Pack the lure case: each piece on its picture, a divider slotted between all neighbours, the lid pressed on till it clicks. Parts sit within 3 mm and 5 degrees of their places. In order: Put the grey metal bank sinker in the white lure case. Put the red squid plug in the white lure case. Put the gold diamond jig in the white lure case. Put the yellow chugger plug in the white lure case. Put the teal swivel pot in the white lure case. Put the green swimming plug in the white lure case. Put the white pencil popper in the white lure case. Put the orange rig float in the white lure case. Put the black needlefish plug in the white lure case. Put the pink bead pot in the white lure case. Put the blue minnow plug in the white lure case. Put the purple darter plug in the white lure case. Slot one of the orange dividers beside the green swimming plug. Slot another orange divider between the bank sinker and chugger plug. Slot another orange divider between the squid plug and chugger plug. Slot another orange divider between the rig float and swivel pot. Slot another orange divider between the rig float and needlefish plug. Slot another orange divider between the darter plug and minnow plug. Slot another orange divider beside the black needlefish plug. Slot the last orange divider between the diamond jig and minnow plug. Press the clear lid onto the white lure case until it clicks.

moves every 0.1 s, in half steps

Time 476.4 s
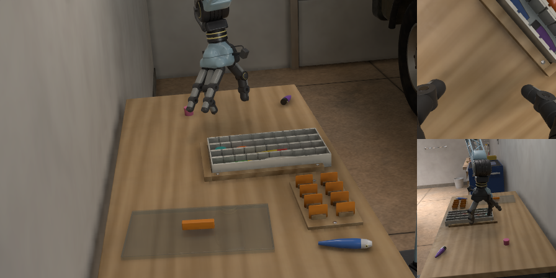C523 R505659701510599488434498425107t500430676i530624657m500560678r470624657e533526617

R430500591505448510500t500508500m500489500e480534556
R431500589504450512500t500508500m500489500
R431498589504450512500t500509500m500489500
R433500590503448511500t500509500m500488500
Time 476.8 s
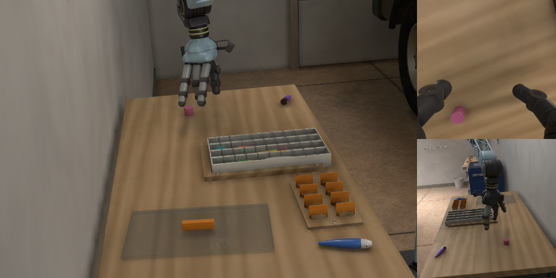C523 R490659720507600494466497406085t500439676i530624657m500547678r470624657e528532631

R432502592502448513500t500510500m500488500
R435502587502452513500t500510500m500488500
R441500577500458512500t500509500m500490500
R457500555499468509500t500509500m500495500
